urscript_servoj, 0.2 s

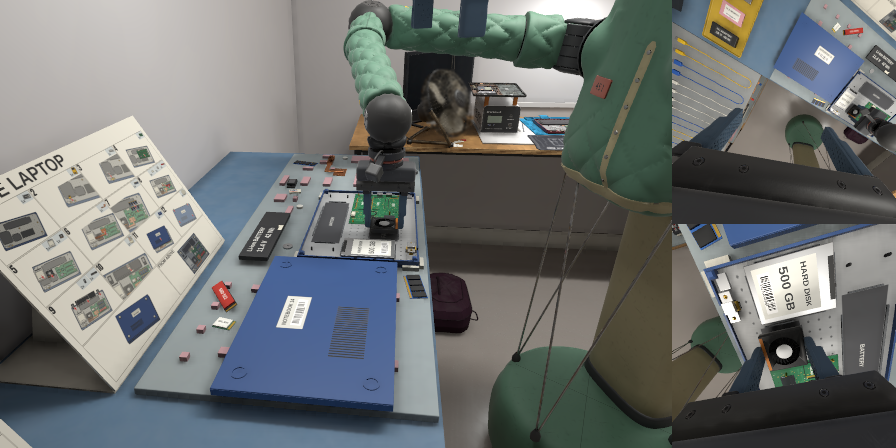R joints 98 21 -106 107 93 -74 12, 680 80 53, 0 0 -100, 95 -30 0, 55. L joints 121 61 -96 94 -74 110 -145, 740 462 445, 0 0 -100, 0 -100 0, 110. Torso joints 646. Base. Camera 921 911 467, -15 -89 -44, -98 18 -1
servoj([1.7073, 0.3622, -1.8583, 1.8620, 1.6176, -1.2988, 0.2093]) # right
rq_move(128) # right
servoj([2.1071, 1.0649, -1.6719, 1.6442, -1.2840, 1.9124, -2.5251]) # left
rq_move(0) # left
set_torso([0.646])
set_base([0.000, 0.000, 0.0000])

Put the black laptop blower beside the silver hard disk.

servoj([1.6993, 0.3600, -1.8598, 1.8580, 1.6101, -1.2928, 0.2050]) # right
rq_move(150) # right
set_base([0.000, 0.000, -0.0003])
